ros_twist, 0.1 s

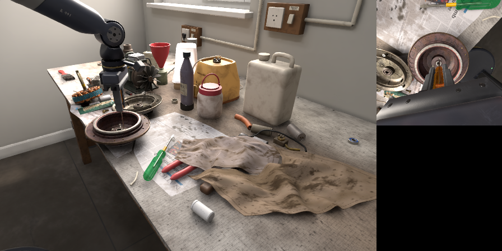R 587 11 128, 0 0 -100, -59 -81 0, 19. Base. Camera 356 -702 461, 50 71 -49, 82 -57 0

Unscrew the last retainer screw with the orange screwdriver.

twist: {linear: {x: 0.003, y: 0.004, z: 0.001}, angular: {x: -0.01, y: 0.01, z: 1.16}}
gripper: {position: 0.000}
cmd_vel: {linear: {x: 0.000, y: 0.000}, angular: {z: 0.00}}
